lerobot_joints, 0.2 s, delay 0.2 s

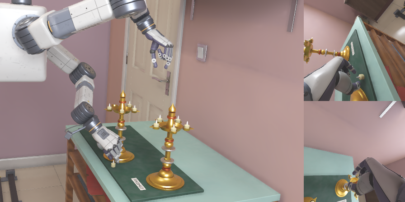R joints 123 43 -111 114 76 -88 99, 540 -201 1234, 0 0 -100, 86 -50 0, 14, tips 15 26 125, 15 67 126, 6 43 74, -10 40 66, -22 39 59. L joints 53 -1 -111 92 3 -65 43, 382 -170 846, 47 17 -87, -34 94 0, 15, tips 15 -26 124, 15 -68 125, 6 -44 74, -10 -40 66, -22 -39 59. Torso joints 826. Base. Camera -83 -1474 1440, 41 88 -24, 91 -40 8
{"right_j1.pos": 122.8, "right_j2.pos": 43.2, "right_j3.pos": -111.1, "right_j4.pos": 114.5, "right_j5.pos": 75.6, "right_j6.pos": -87.7, "right_j7.pos": 98.9, "right_grip.pos": 14, "right_thumb_x.pos": 15.2, "right_thumb_y.pos": 26.4, "right_thumb_z.pos": 124.6, "right_index_x.pos": 15.3, "right_index_y.pos": 66.7, "right_index_z.pos": 125.6, "right_middle_x.pos": 6.2, "right_middle_y.pos": 43.3, "right_middle_z.pos": 74.0, "right_ring_x.pos": -10.0, "right_ring_y.pos": 40.0, "right_ring_z.pos": 65.9, "right_little_x.pos": -21.6, "right_little_y.pos": 38.5, "right_little_z.pos": 59.3, "left_j1.pos": 52.8, "left_j2.pos": -1.5, "left_j3.pos": -111.1, "left_j4.pos": 92.0, "left_j5.pos": 2.6, "left_j6.pos": -65.3, "left_j7.pos": 42.6, "left_grip.pos": 16, "left_thumb_x.pos": 14.8, "left_thumb_y.pos": -25.8, "left_thumb_z.pos": 124.3, "left_index_x.pos": 15.1, "left_index_y.pos": -68.0, "left_index_z.pos": 125.4, "left_middle_x.pos": 6.5, "left_middle_y.pos": -43.5, "left_middle_z.pos": 74.0, "left_ring_x.pos": -9.5, "left_ring_y.pos": -40.1, "left_ring_z.pos": 65.5, "left_little_x.pos": -21.5, "left_little_y.pos": -38.8, "left_little_z.pos": 59.3, "t1.pos": 825.7, "forward.pos": 0.0, "left.pos": 0.0, "turn_left.pos": 0.0}

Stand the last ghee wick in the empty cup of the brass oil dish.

{"right_j1.pos": 122.8, "right_j2.pos": 43.2, "right_j3.pos": -111.1, "right_j4.pos": 114.6, "right_j5.pos": 75.6, "right_j6.pos": -87.7, "right_j7.pos": 98.9, "right_grip.pos": 14, "right_thumb_x.pos": 15.2, "right_thumb_y.pos": 26.5, "right_thumb_z.pos": 124.6, "right_index_x.pos": 15.3, "right_index_y.pos": 67.2, "right_index_z.pos": 125.8, "right_middle_x.pos": 5.9, "right_middle_y.pos": 43.2, "right_middle_z.pos": 73.3, "right_ring_x.pos": -10.1, "right_ring_y.pos": 39.9, "right_ring_z.pos": 65.6, "right_little_x.pos": -21.1, "right_little_y.pos": 38.7, "right_little_z.pos": 58.8, "left_j1.pos": 49.5, "left_j2.pos": -1.1, "left_j3.pos": -110.2, "left_j4.pos": 89.0, "left_j5.pos": -0.1, "left_j6.pos": -63.1, "left_j7.pos": 41.5, "left_grip.pos": 15, "left_thumb_x.pos": 14.8, "left_thumb_y.pos": -26.4, "left_thumb_z.pos": 124.4, "left_index_x.pos": 15.4, "left_index_y.pos": -67.3, "left_index_z.pos": 125.5, "left_middle_x.pos": 6.4, "left_middle_y.pos": -43.5, "left_middle_z.pos": 73.5, "left_ring_x.pos": -9.6, "left_ring_y.pos": -40.5, "left_ring_z.pos": 64.8, "left_little_x.pos": -21.3, "left_little_y.pos": -38.6, "left_little_z.pos": 58.9, "t1.pos": 826.1, "forward.pos": 0.0, "left.pos": 0.0, "turn_left.pos": 0.0}
